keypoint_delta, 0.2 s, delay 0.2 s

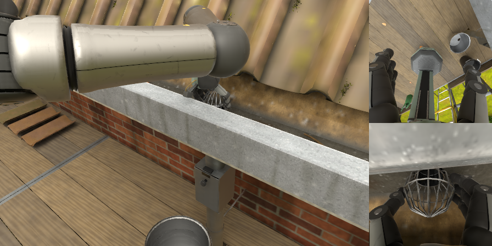R 75 495 852, 29 92 27, -74 3 68, 86, tips 0 -55 145, 23 43 147, 0 49 147, -23 48 147. L -511 266 810, 0 100 0, 100 0 9, 126, tips 0 76 145, 23 -74 147, 0 -74 147, -23 -74 147. Camera 1352, -3 57 82, 100 6 0

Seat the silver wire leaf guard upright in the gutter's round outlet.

R500505500490501509511500490t500504501i500498500m500498500r500498500 L500500500500500500500500500
